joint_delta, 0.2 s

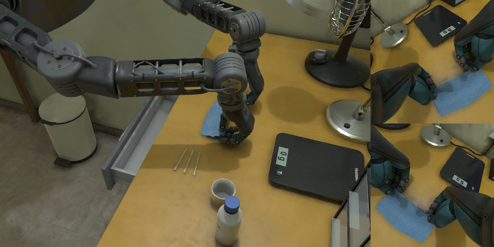R joints 76 11 -68 43 72 -82 19, 669 -96 923, -49 3 -87, 85 22 -47, 0, tips 15 41 123, 21 54 125, 4 55 124, -13 51 122. L joints 65 5 -50 55 46 -91 46, 648 26 924, -44 -18 -88, -88 -9 46, 0, tips 16 -41 122, 21 -56 124, 4 -57 124, -12 -54 122. Torso joints 331. Base. Camera 865 -679 1561, -34 62 -71, 88 48 0

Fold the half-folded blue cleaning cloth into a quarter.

R514464500427508482469500t501506498i500495498m500500500r500501500 L514484507455514494482500t500497499i500502499m500501500r500500500 B500500500
